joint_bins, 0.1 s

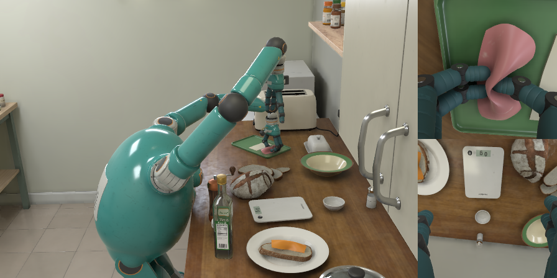R joints 159 55 -98 66 133 -115 -42, 451 -141 1302, 0 0 -100, 0 100 0, 126, tips 0 -75 146, 12 74 147, -12 74 147. L joints 104 72 -91 60 -73 79 129, 606 425 905, 2 -3 -100, -49 87 -4, 0, tips 0 12 129, 12 -5 130, -12 -5 130. Torso joints 428. Base. Camera -44 -1793 1867, 14 92 -36, 99 -16 -4

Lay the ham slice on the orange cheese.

128 128 128 128 128 128 128 255 128 128 128 128 128 128 128 128 128 129 128 128 128 128 130 128 0 128 128 128 128 128 128 128 128 128 128 128 128 128
